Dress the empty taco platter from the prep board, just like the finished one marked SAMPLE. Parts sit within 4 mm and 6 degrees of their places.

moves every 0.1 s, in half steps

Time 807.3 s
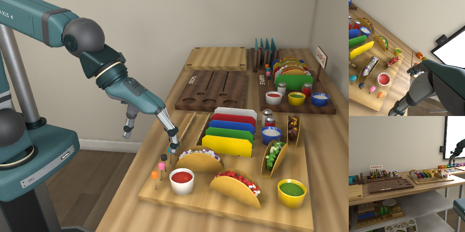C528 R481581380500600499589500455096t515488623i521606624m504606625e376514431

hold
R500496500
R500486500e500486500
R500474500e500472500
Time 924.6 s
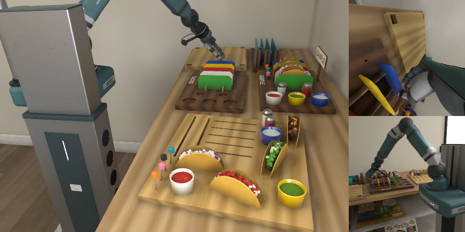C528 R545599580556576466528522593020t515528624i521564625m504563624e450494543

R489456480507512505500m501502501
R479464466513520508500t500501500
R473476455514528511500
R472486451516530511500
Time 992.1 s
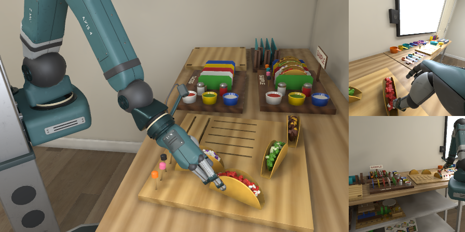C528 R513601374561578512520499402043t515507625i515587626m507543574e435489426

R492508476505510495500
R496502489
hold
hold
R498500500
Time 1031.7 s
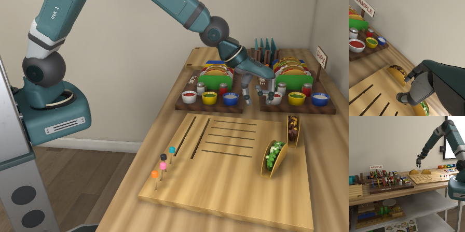C528 R553590436507600504598494479021t515521624i515572626m506543574e448491448

R511516398514534500500
R511520398514536500500
R511522400512534500500
R510524404513532498500
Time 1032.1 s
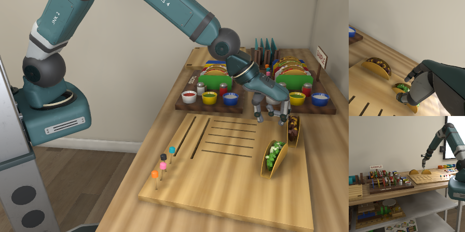C528 R556595415508599513589498454021t515521624i515572626m506543574e452495440

R508522418511528498500
R504516440506520499500
R502510464504510499500
R501502484
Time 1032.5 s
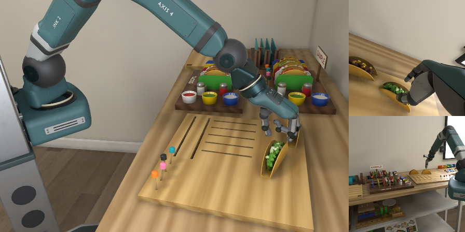C528 R557598405511598517582500443021t515521624i515572626m506543574e456499434

R499500494500500500500
R498500498500500500500
hold
Rt500494500i500506500
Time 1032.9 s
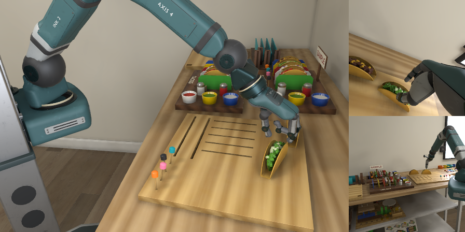C528 R557598404511598517582500443022t515521624i515573626m506543574e456500434

R496500497502502498500
R494500497502504498500
R494500497502504498500
R496504497502504498500
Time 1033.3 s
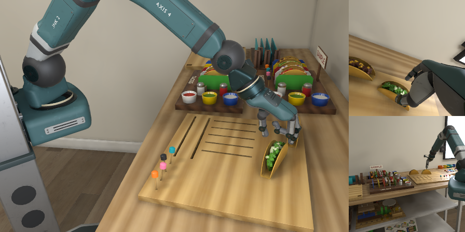C528 R556598404513598518580500441030t515516624i515578626m506543574e455499434

R498514498
R500522500
R500526500
R500524500
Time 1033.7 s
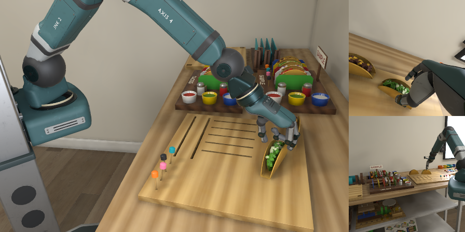C528 R556603404513597518580500440030t515516624i515578626m506543574e457501433

R500518500
R500510500
R500504500
hold
hold
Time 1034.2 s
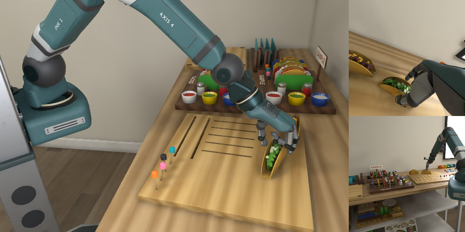C528 R556605404513597518580500440030t515516624i515578626m506543574e458502433

hold
hold
hold
R498498500
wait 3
Rt500506500i500495500
hold
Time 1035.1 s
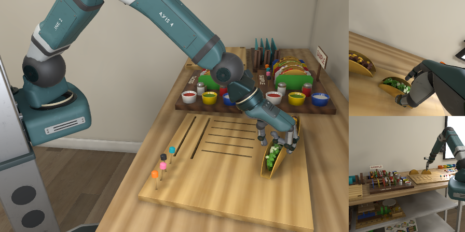C528 R556605404513597518580500440029t515517624i515577626m506543574e457502433

Rt500506500i500495500
Rt500504500i500495500
Rt500504500i500495500
Ri500494500
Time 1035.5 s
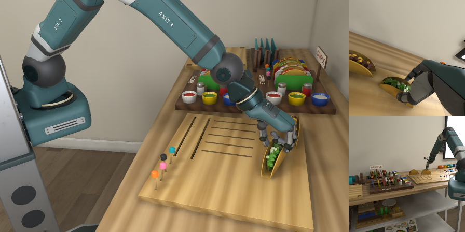C528 R556605404513597518580500440020t515523624i516571626m506543574e457502433

Rt500500499i500498500
Rt500503499i500496499m500500499
R500500502498498502500m500500497
R502500502495492503500t500505500i500496499
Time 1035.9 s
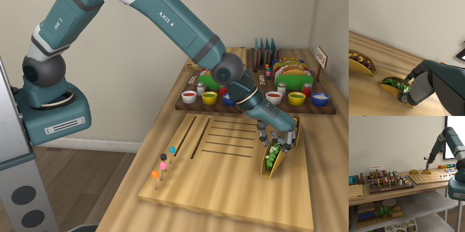C528 R556605404512598517581500441019t515523624i515569625m506543572e458502433

R502500502493488505500m500500497
R502498500491484507500m500500497
R502498500489482506500
R502500502489482506500
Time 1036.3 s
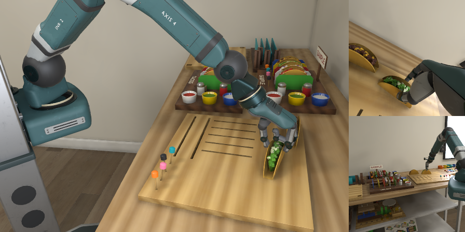C528 R556605404506599511587500452018t515523625i515569625m506543569e458502433

R502500502489482506500
R502500502489482506500
R501500504487482504500
R501500504487480504500
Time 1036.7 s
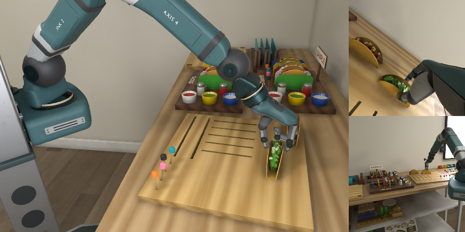C528 R556605404501600502593500464018t515523625i515569625m506543569e459503434

R501500504487480504500
R502500502489482504500
R500500502489482504500
R499500504487482504500
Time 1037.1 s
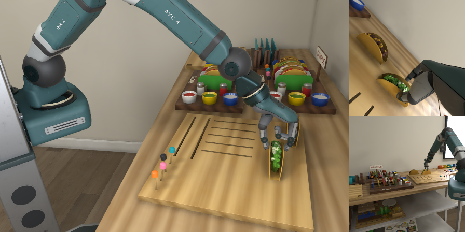C528 R556605404498600494597500476018t515523625i515569625m506543569e459503434

R501500504487482502500
R501500504487482502500
R499500504486482502500
R500500502486482502500
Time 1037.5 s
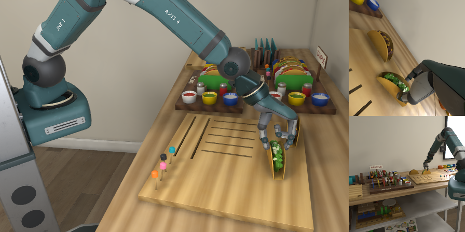C528 R557605404498599483600500490018t515523625i515569625m506543569e459503435

R500500502486482502500
R499500504486482500500
R499500504486482500500
R499500504486482500500
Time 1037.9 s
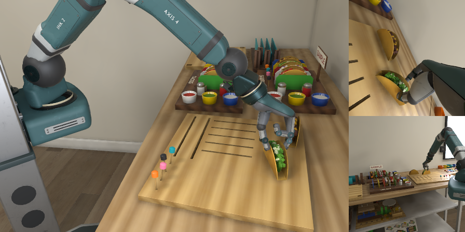C528 R557605405501596471600500506018t515523625i515569625m506543569e459502436

R497500504486484500500
R498500502486484498500
R500500502484484497500
R499502504484484497500
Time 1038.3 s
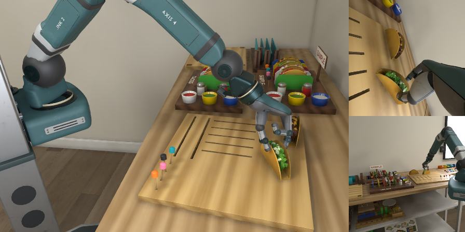C528 R556605405507592461598500519018t515523625i515569625m506543569e458501436

R497502504484484497500
R497500504485484495500
R497500504485484495500
R498502502485486495500
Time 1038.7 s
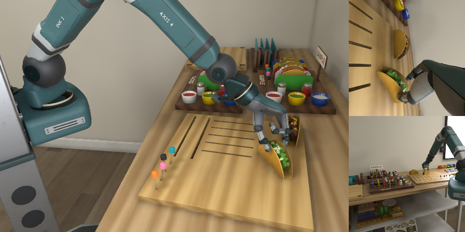C528 R556605405515586452595500530018t515523625i515569625m506543569e458500437

R498502502483486495500
R496502501483486493500
R498500502485488493500
R498500502489490496500
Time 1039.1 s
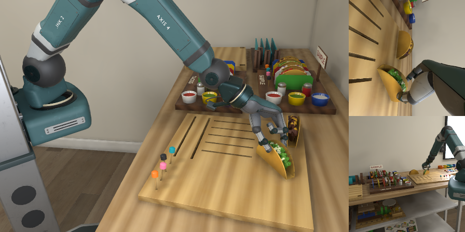C528 R556605405523580444592500539018t515523625i515569625m506543569e457500438

R498498502492494497500
R498494500
R500486500
R500480500
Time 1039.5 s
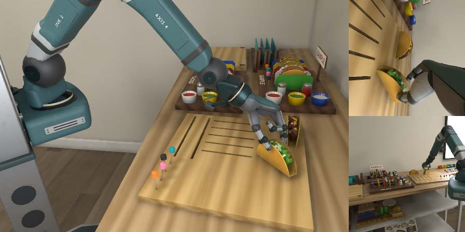C528 R556603405526577442591500541018t515523625i515569625m506543569e456499438

R500472500t499504499
R500466500
R500468500
R500476500
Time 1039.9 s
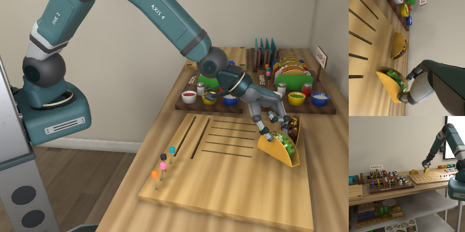C528 R556597405526577442591500541018t514524624i515569625m506543569e453496439

R500484500
hold
hold
hold
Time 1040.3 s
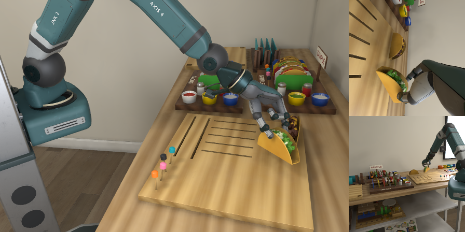C528 R556595405526577442591500541018t514524624i515569625m506543569e452495439

R498492514500498500500
R497480532500494500500
R494466556500490500500
R491458576500488502500
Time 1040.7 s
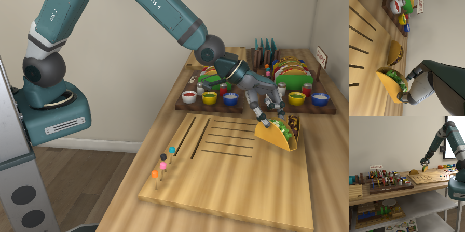C528 R555590414529577444589500546018t514524624i515569625m506543569e449493442

R491452590502486502500
R490450596502484502500
R489456600502482502500
R489462602502482502500
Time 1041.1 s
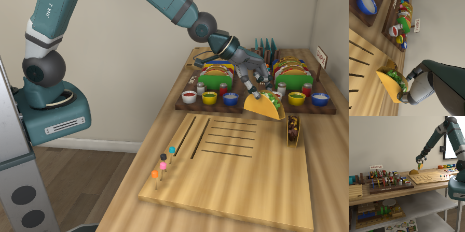C528 R553580435535578448582501557018t514524624i515569625m506543569e441487449

R490470606502482502500
R490478608502480500500
R489486610502480500500
R489492610502480502500
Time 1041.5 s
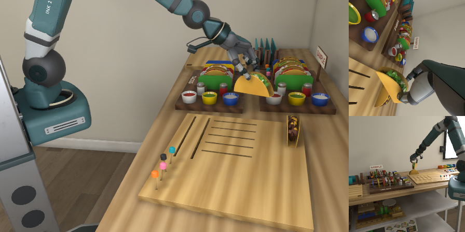C528 R551575455541579453574501567018t514524624i515569625m506543569e436484455

R489496612502480502500
R489498612502480502500
R487500611502480502500
R487500611502480502500
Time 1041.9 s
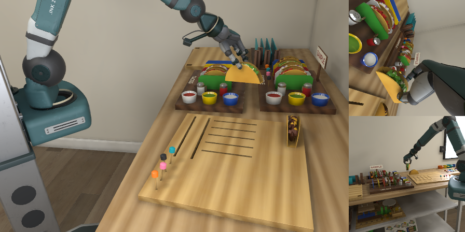C528 R549575479546580460563502577018t514524624i515569625m506543569e435484461

R489500612500480502500
R487500611500480502500
R487500611502480500500
R487500611502482500500
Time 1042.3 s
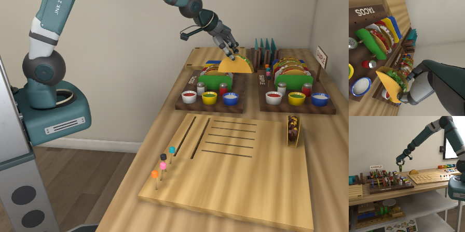C528 R546575506551580469549503587018t514524624i515569625m506543569e437486467

R487500611502482502500
R487500611500482502500
R487500611500482502500
R487500611500482502500
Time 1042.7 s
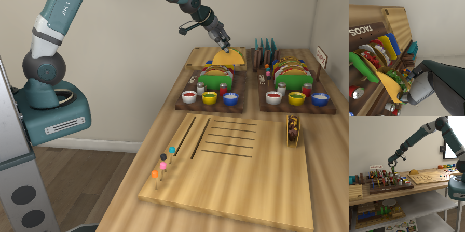C528 R544575530553581476537504593018t514524624i515569625m506543569e440489475

R487500611502484502500
R487502611502484500500
R486510607500484500500
R487522601500486502500
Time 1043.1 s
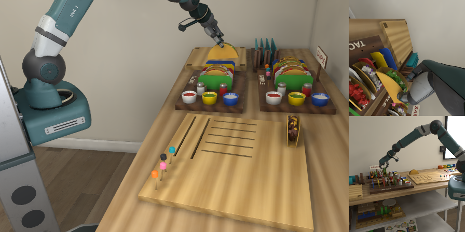C528 R542576551554582481527504596018t514524624i515569625m506543569e444495485

R489538577502490500500
R492548549502494500500
R496540522
R497530508
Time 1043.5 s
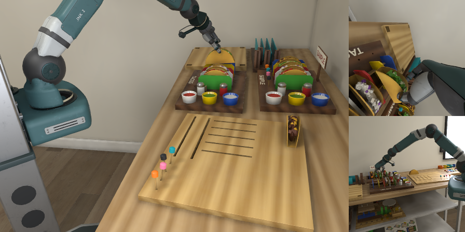C528 R541585563555582484522504597018t514524624i515569625m506543569e447501492

R498516502
hold
hold
hold
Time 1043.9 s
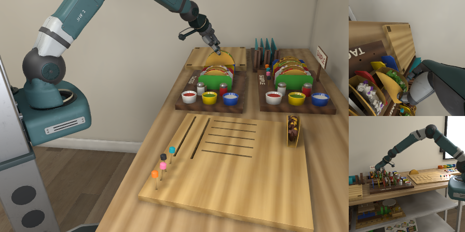C528 R541587563555582485522504597018t514524624i515569625m506543569e448502492

R498506500500498498500
R498516502501498496500
R500526502t501504499
R500532500
